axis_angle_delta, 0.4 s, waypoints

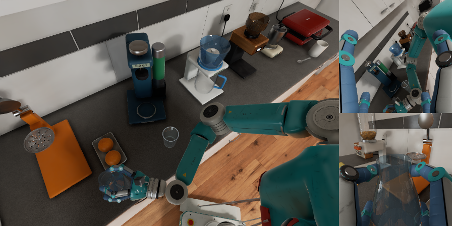R 571 -109 202, 100 1 1, 2 -70 -71, 85, tips 0 -35 122, 32 0 122, 0 63 124, -59 0 124. L 325 103 558, -26 -96 -7, -95 24 18, 126, tips 0 73 123, 73 0 123, 0 -73 123, -73 0 123. Camera 393 -33 772, 5 -53 -85, -99 -16 5

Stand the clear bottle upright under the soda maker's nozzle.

right position: -0.9 -2.9 4.3; rotation: 0.01 -0.11 -0.99 4.3; gripper: 7.0; thumb: 0.0 2.4 -1.0; index: -3.5 0.0 -1.8; middle: 0.1 -4.4 -0.2; ring: 4.3 0.0 -0.5
left position: -0.1 0.0 0.0; rotation: 0.02 -0.99 0.12 0.1
